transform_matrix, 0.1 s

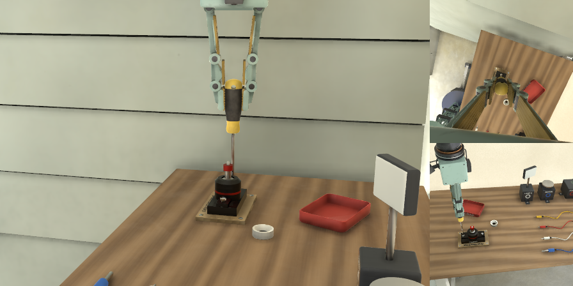R 780 -426 1057, 0 0 -100, 18 -98 0, 30. Camera -237 -620 1234, 94 21 -25, 22 -98 0
matrix: 0.984 0.177 0.004 0.780 0.177 -0.984 0.000 -0.426 0.004 0.001 -1.000 1.057; gripper: 0.030

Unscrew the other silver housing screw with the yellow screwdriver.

matrix: 0.860 0.510 0.004 0.778 0.510 -0.860 0.001 -0.424 0.004 0.001 -1.000 1.056; gripper: 0.021
